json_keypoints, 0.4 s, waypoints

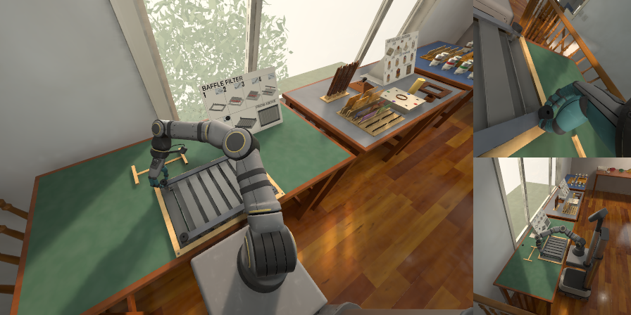R 487 181 52, 0 1 -100, -55 83 1, 22, tips 12 20 105, 20 55 106, 6 53 106. Base. Camera 7 120 651, 56 -33 -76, -51 -86 0
{"arm": {"points": [486.9, 179.8, 171.6, 498.1, 163.1, 51.5, 475.0, 197.9, 51.8], "thumb": [11.6, 19.6, 104.5], "index": [20.0, 54.9, 106.2], "middle": [5.8, 53.1, 106.1]}, "base": [0.0, 0.0, 0.000]}

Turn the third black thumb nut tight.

{"arm": {"points": [486.8, 179.4, 171.0, 491.9, 168.2, 51.0, 480.3, 190.8, 51.1], "thumb": [12.6, 30.6, 102.5], "index": [19.4, 51.4, 104.6], "middle": [5.2, 51.7, 104.1]}, "base": [-0.2, -0.1, 0.000]}
